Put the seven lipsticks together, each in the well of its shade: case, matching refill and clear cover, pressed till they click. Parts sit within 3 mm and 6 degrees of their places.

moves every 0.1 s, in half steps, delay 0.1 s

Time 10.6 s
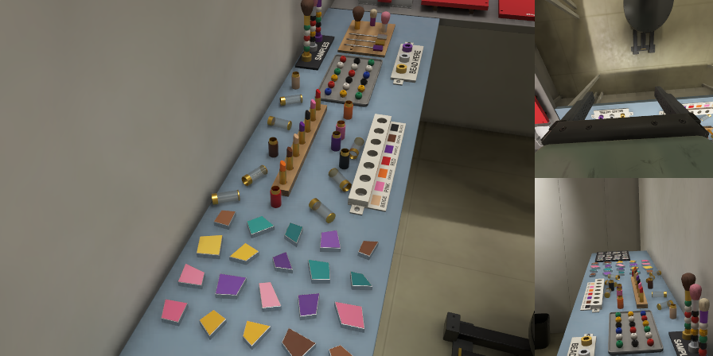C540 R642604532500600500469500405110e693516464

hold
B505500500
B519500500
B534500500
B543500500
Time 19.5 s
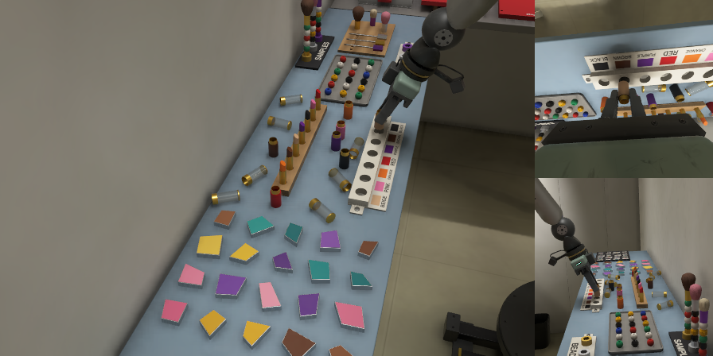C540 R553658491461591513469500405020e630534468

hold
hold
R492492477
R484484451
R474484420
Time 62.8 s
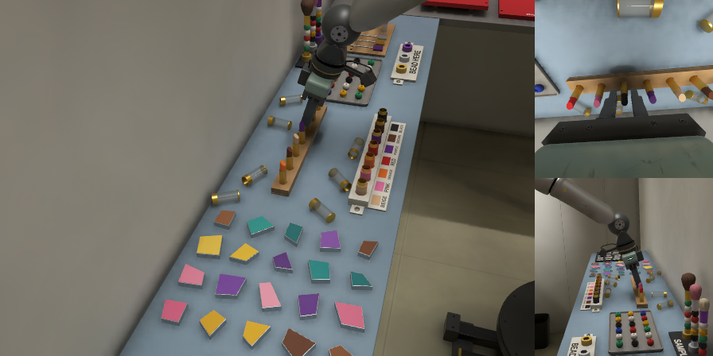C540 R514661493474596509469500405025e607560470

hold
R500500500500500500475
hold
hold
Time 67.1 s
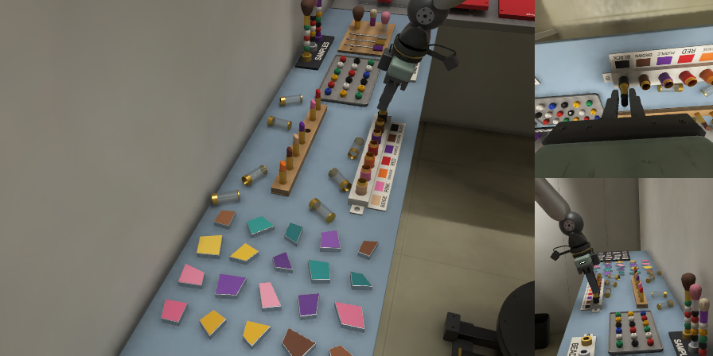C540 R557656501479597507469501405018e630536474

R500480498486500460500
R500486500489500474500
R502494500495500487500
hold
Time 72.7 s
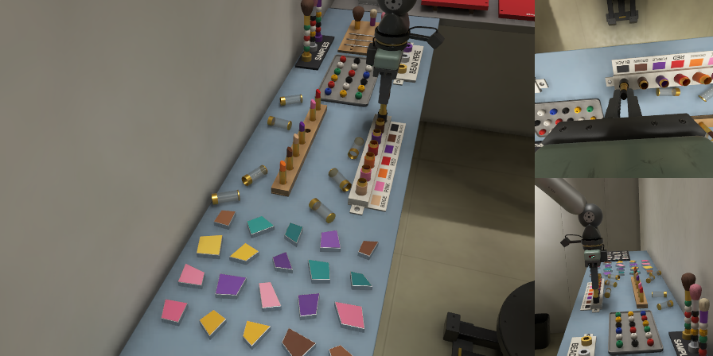C540 R557653501500600500470500405011e625540476

R500522500
R500524500
R500532500
R502536500
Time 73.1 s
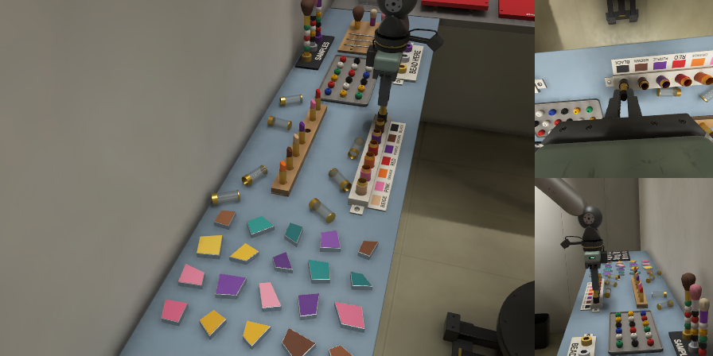C540 R556654501499600500470500405011e624541476

R502536500
hold
hold
R502516500
R502498500
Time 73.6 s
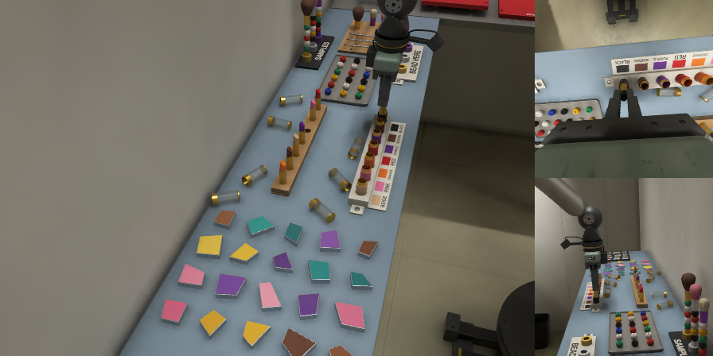C540 R557655501500600500470500405011e624541476

R502492500
R500492500500500500510
hold
hold
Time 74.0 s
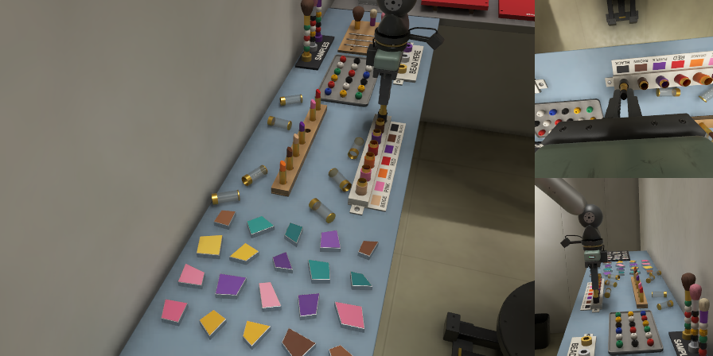C540 R557653501500600500470500405021e625541476

hold
hold
hold
R487484507499520504500
R471470516498544509500
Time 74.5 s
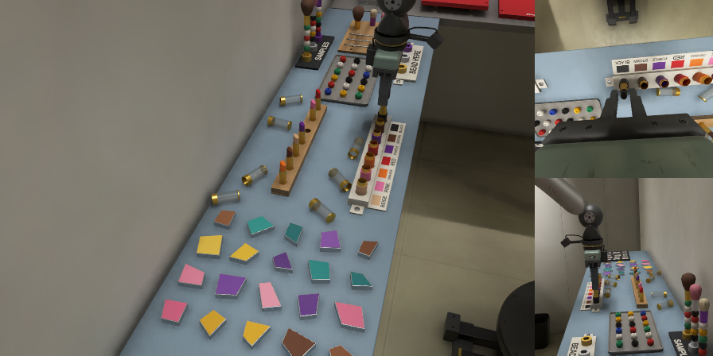C540 R556652501499600499464499407021e625540476

R454472524495568512500
R440480532489588515500
R435488537486596518500
R435492537484598516500
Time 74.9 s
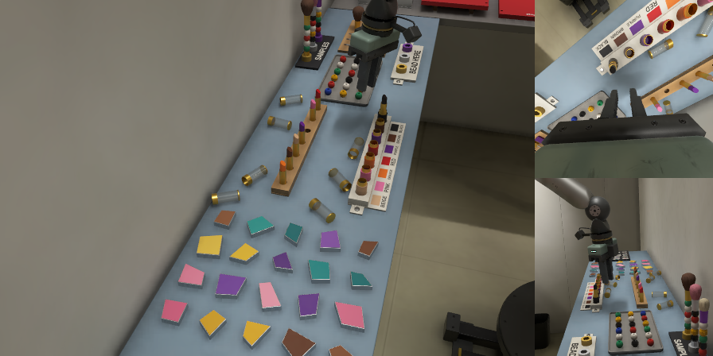C540 R543647508487599497417487446021e622543476

R436498534479598516500
R434502535477596514500
R435504537473594515500
R434506535468594514511
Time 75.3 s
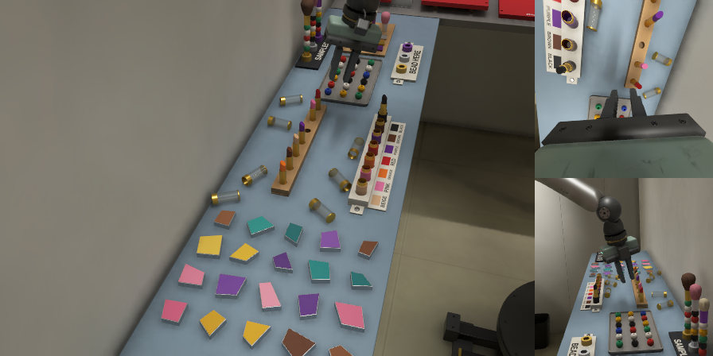C540 R529647515473596494405474519021e615551478

R437510536464594513500
R436516534462592514500
R434524535460590512500
R436532534457586511500
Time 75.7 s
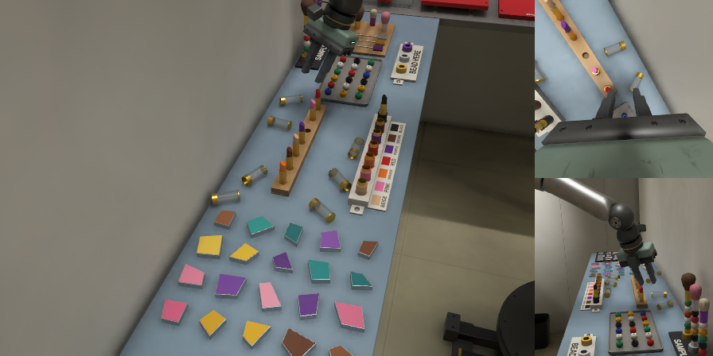C540 R515650523459591491445483582032e609563482

R451546529465566509500
R468554520475546506500
R484542508486524503500
R495526503
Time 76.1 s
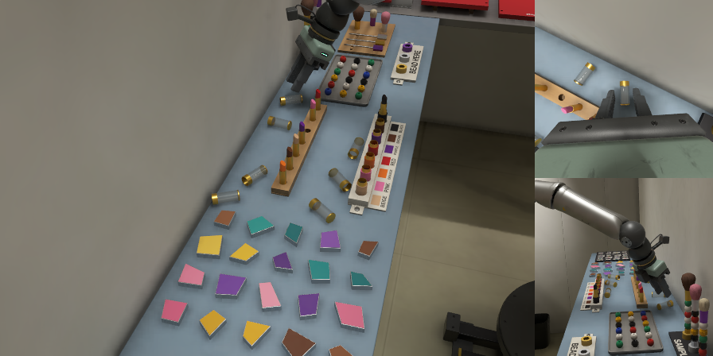C540 R507661528452587489479500598032e604575487

R500510502
hold
R500502500500500500500
hold
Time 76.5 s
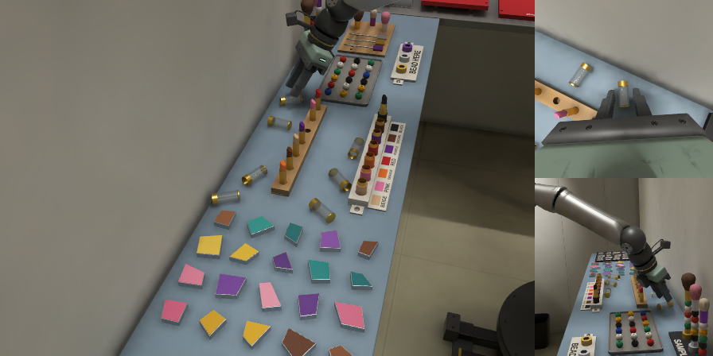C540 R507662528451587490479500598032e604576487

hold
hold
R500516498
R500532498500498500500
R500530500
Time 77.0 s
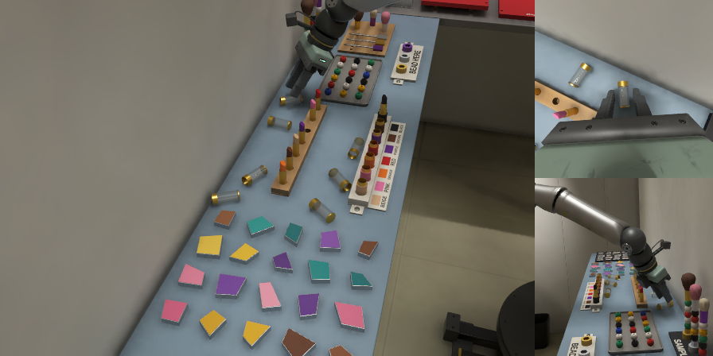C540 R507664528451587490479500598032e604578488

R500518500
R500512500
R500508500
hold
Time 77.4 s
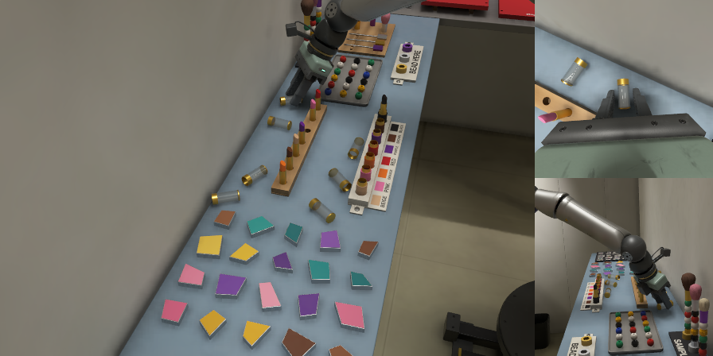C540 R507669528451587489479500598032e603579488

hold
R500500500500500500468
hold
hold
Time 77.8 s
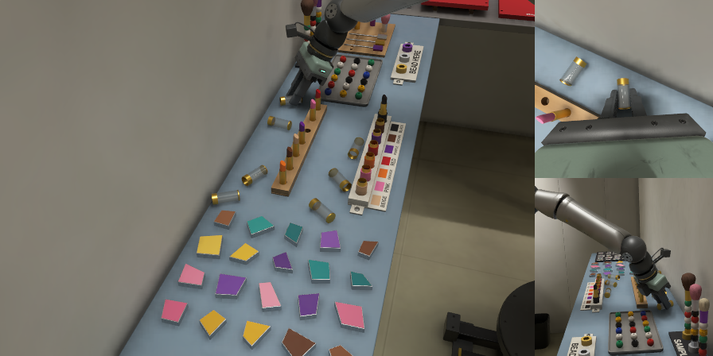C540 R507669528451587489479500598020e603579488

hold
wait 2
R504472499504498501500
R509442496511492503500
R529426484531474507500
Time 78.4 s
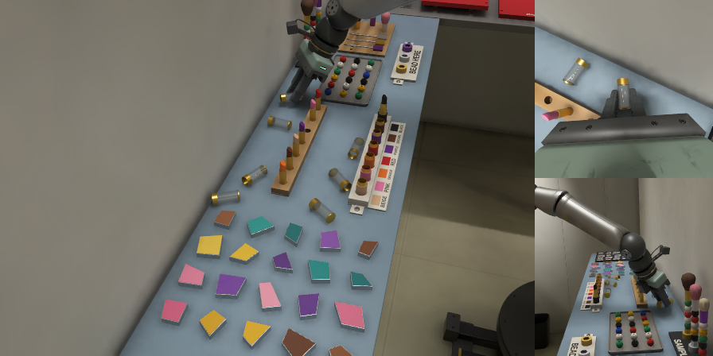C540 R508662527450586491476496597020e605574486

R548430476552456510500
R560436467566446508500
R566450465571444503500
R567460465574444498500
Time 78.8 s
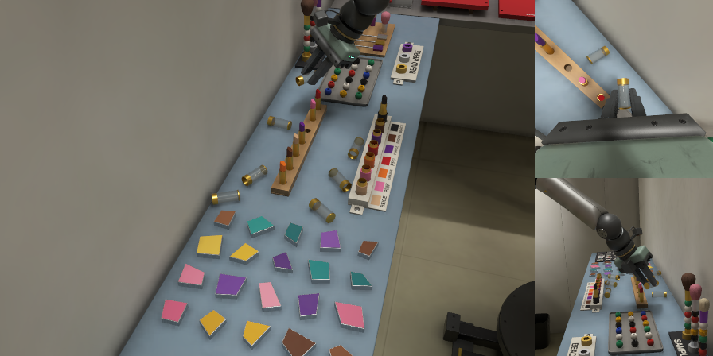C540 R520648521444582511445453569020e617549477

R567464465577444493500
R566470465578446489500
R562474466577450485500
R558478469572456482500
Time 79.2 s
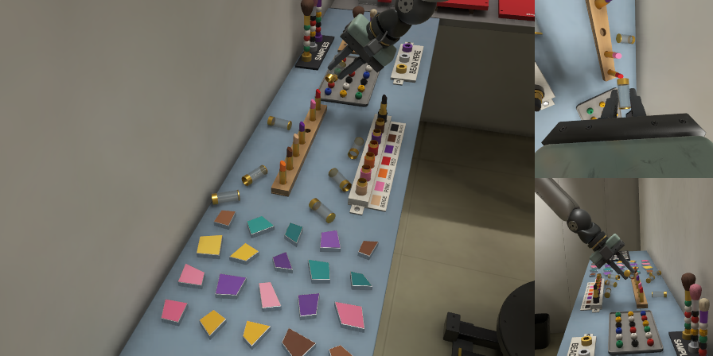C540 R534641513440573533424435506020e628535464

R555480472567462479500
R551486475562468476500
R548488476560472477500
R548490476562472474500
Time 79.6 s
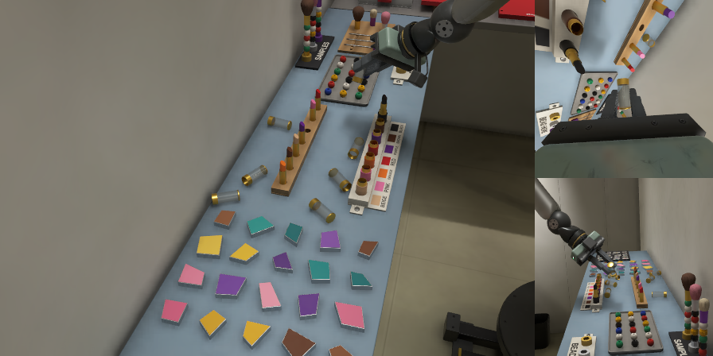C540 R546638507440562550420457457020e630534440

R549494475561474470500
R544502477555480472500
R533512484546484476500
R518518491526492487500
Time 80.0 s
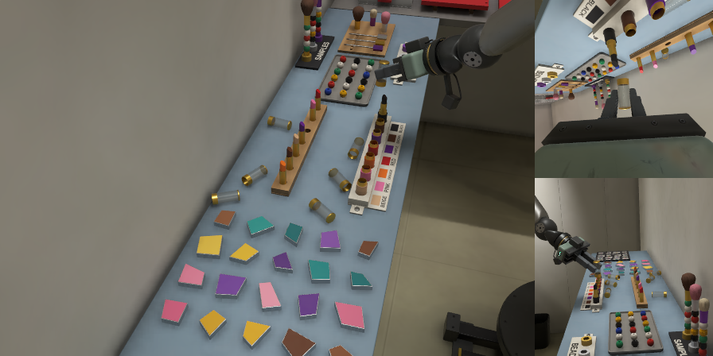C540 R556638502442551563425497434020e630544415

R506518499
R500512500500500500500
hold
hold
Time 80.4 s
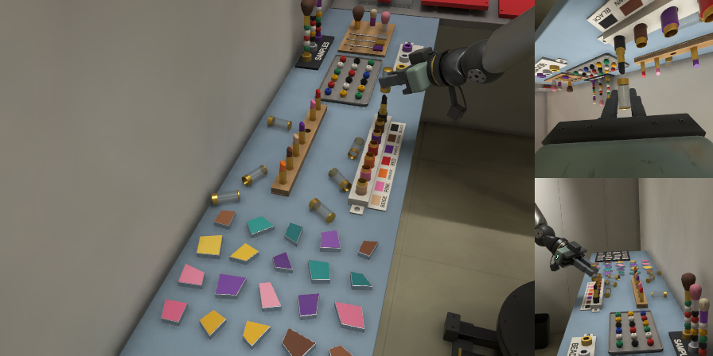C540 R556641501442550564426500433020e629547413

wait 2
R500520500
R502540500
R502550500
R502548500
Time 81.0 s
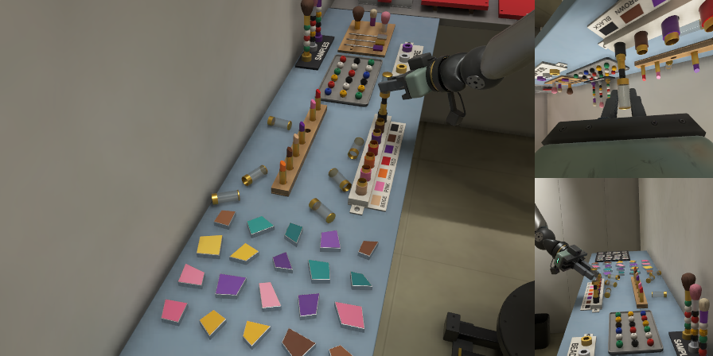C540 R557646501442550564426500433020e624551413

R500536500
R500522500
R500514498
R500508500
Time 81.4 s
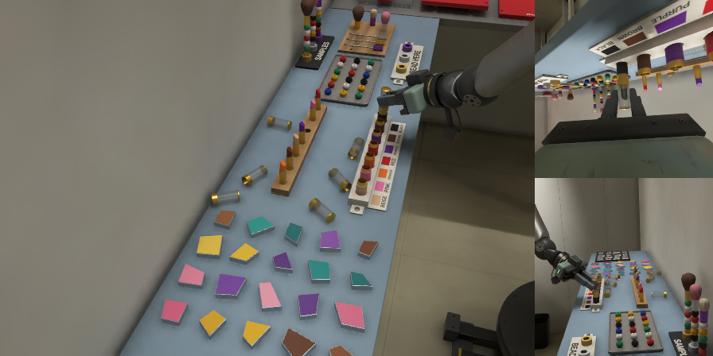C540 R557653501442550564426500433020e621555413

R500504502
hold
hold
hold
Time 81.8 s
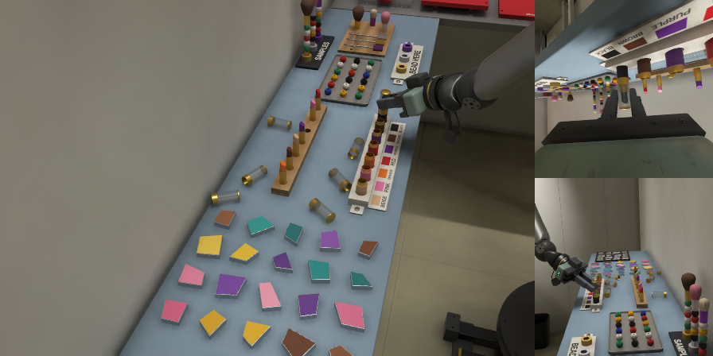C540 R557654501442550564426500433020e620555414

R499508502
R497518503
R497522503500500498500
R495524505
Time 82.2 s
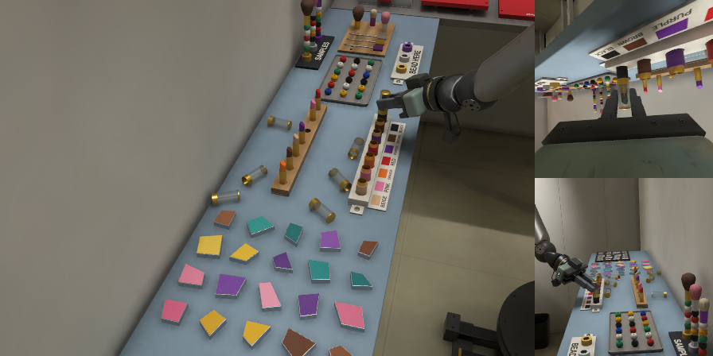C540 R557655501441549565426499433021e619556413

R495524505
R495520503
R498506500
R502492500
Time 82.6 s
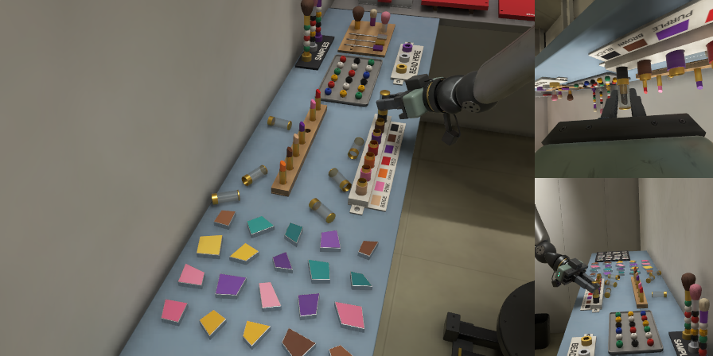C540 R556655501442549565426500433020e620556413

R502486500
R500488500
R500496498
hold
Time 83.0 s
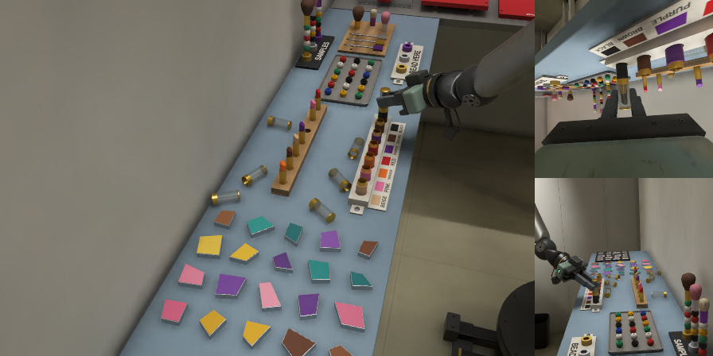C540 R556653501442550564426500433020e621554414

hold
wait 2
R502506500
R502512500
R502512500
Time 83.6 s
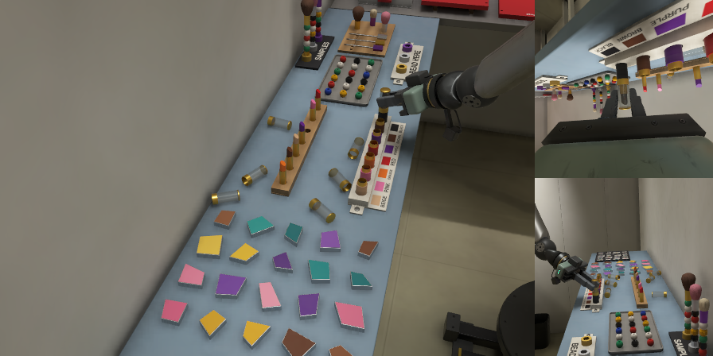C540 R556654501442550564426500433020e620555414

R500506500500500498510
hold
R502500500500500500500
hold
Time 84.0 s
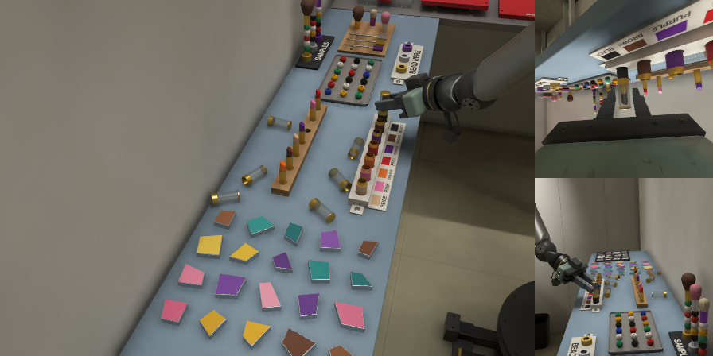C540 R557655501442550564426500433030e620555414

R500500500
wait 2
R500470500
R498438500500500498500
R487420505494500493500
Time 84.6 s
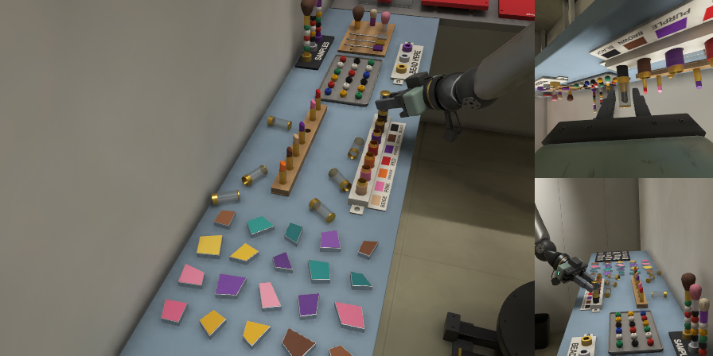C540 R557650501442550564426500433030e624550414

R468424512486500487500
R440464525471500476500
R416508535460500465500
R407526542457500461500
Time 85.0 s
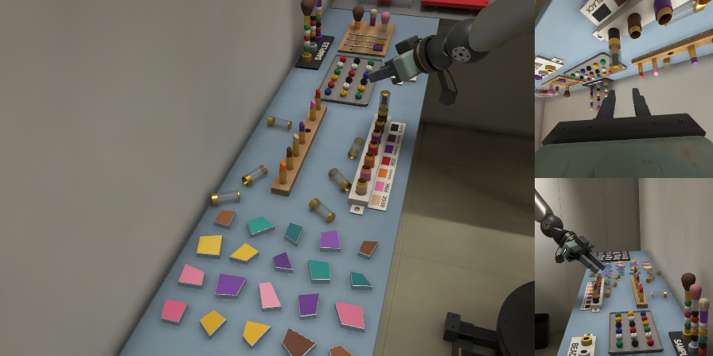C540 R544640506453571552426500433030e625542428

R414528534460500465495
R423530530463500468500
R431532528466500471500
R448528521472500478500
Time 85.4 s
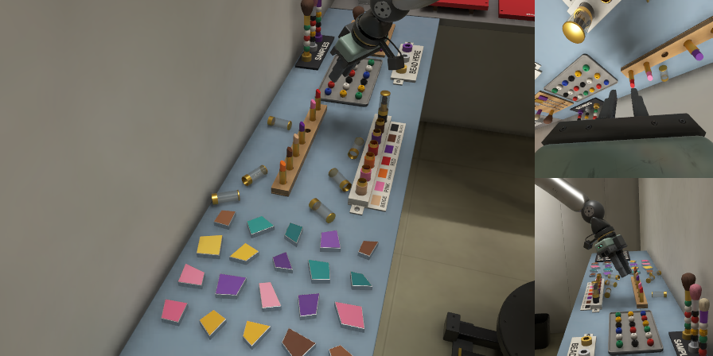C540 R528645513472591532426501433025e610554450

R464526513480500484500
R481524505490498492500
R494520501
R500512500500500500500
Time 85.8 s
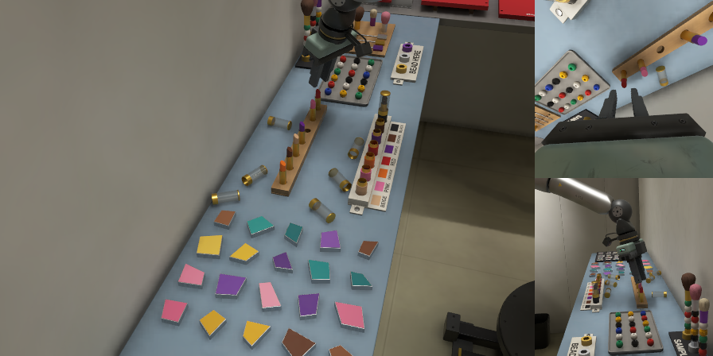C540 R522650515482596520426500433025e604562459

hold
R500502500
hold
hold
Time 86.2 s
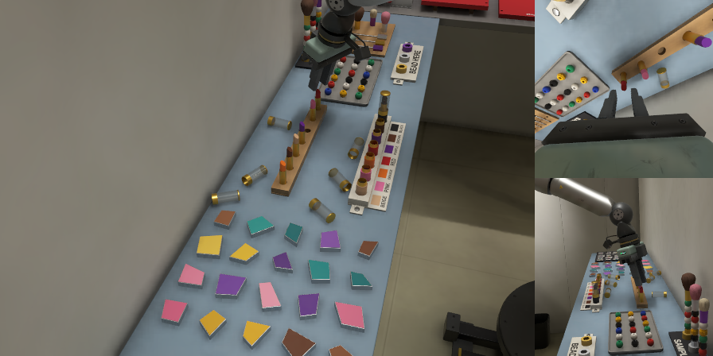C540 R522651515482596521426500433025e604563459

hold
R500524500
R500546500
R500544500
R500528500
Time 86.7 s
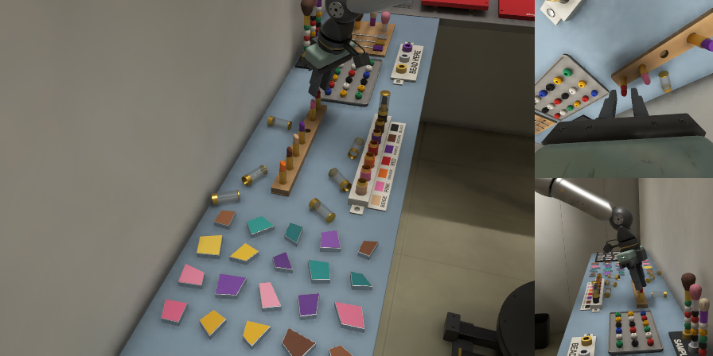C540 R522658515482596521426500433025e603566459

R500516500
R500510500
R500504500
hold
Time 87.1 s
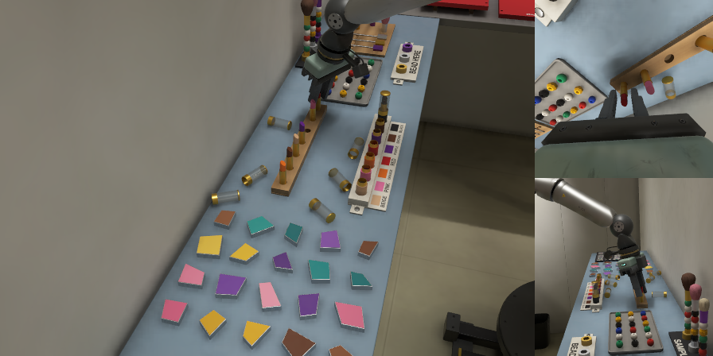C540 R522661515482596521426500433025e602567459

R500500500500500500475
R500500500
hold
hold
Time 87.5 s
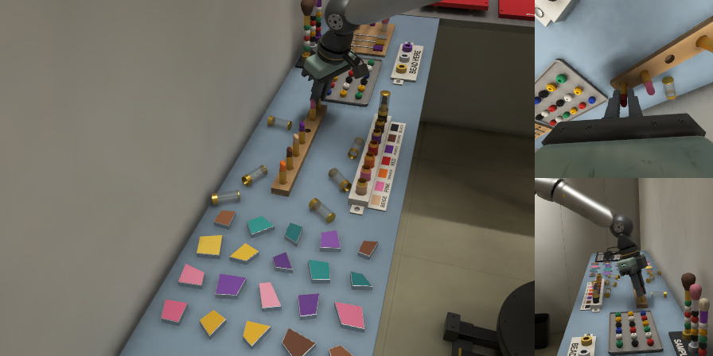C540 R522661515482596521426500433012e602567459

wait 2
R500470500
R504440491e515470484
R526434454e530444455
R549450414e547426431
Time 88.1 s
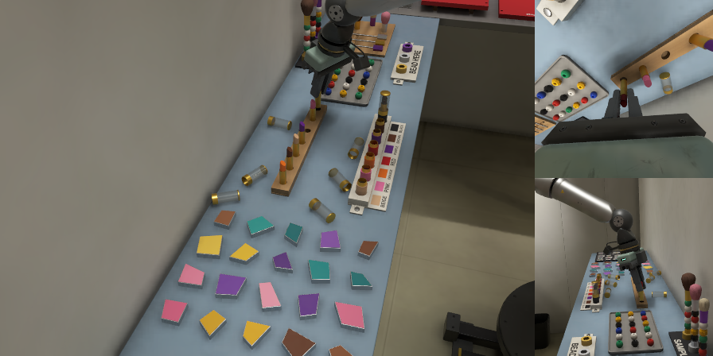C540 R523653514481596521426500433012e606560455

R562464392e556426420
R565478389e559436421
R567490387e560446425
R565496389e559456432
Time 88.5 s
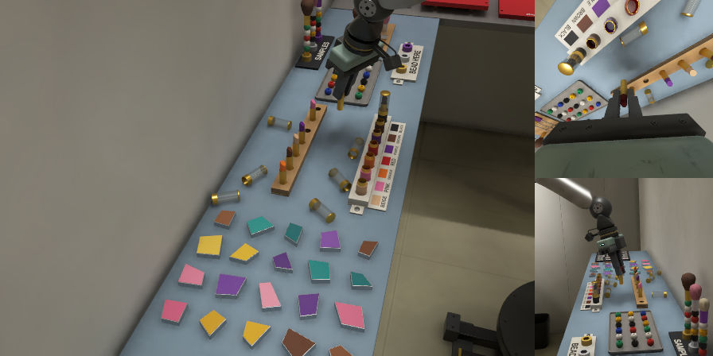C540 R536646490481596521426500433012e619545438

R555502406e550470444
R540508430e535482458
R521514462e515494478
R507516488e499502494
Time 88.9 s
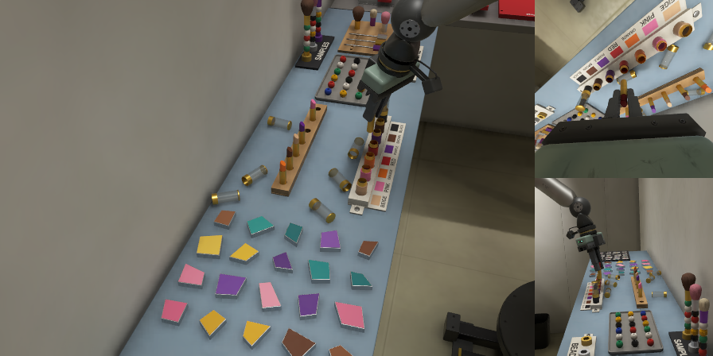C540 R547647471481596521426500433012e627540428

R500512498e494504500
R500506500e498502500
R500502500e500502500
hold
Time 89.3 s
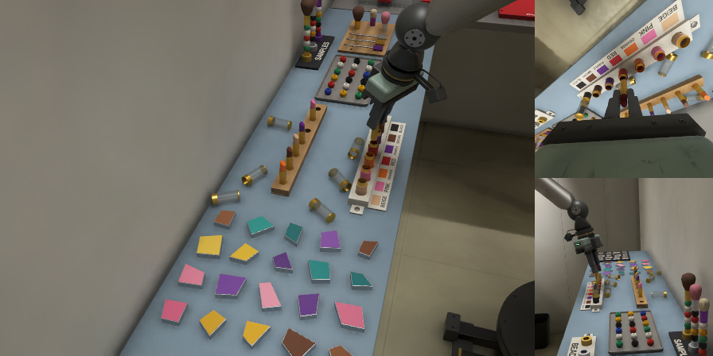C540 R547649471482596521426500433012e626541428

hold
R500504500
R500512502
R500524502
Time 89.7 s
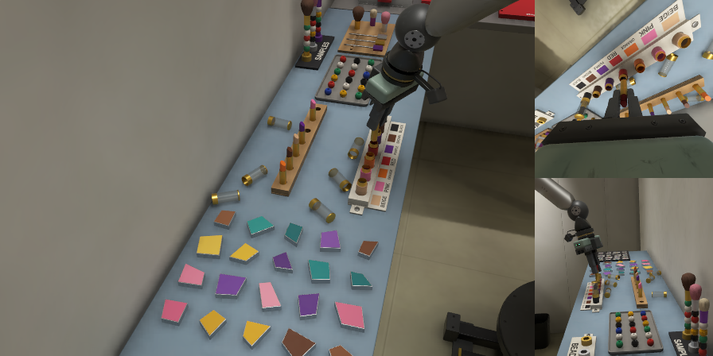C540 R547650471482596521426500433012e626541428

R500532500
R500530500
R500520502
R500512500
